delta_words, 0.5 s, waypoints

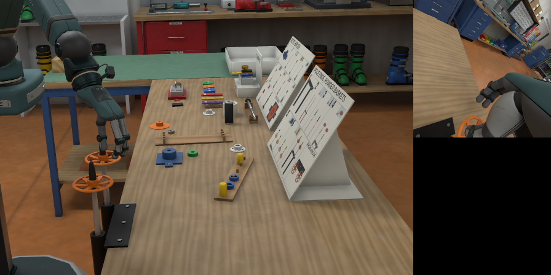R -217 417 1133, -2 100 -3, 65 -1 -76, 44, tips 15 18 124, 24 76 125, 6 77 125. Base. Camera 631, -1 33 94, 100 2 0

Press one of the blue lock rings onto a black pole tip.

R right 150 down 54 away 123 tipaway 1 ccw 15 open 1t500500500i500500500m500500500
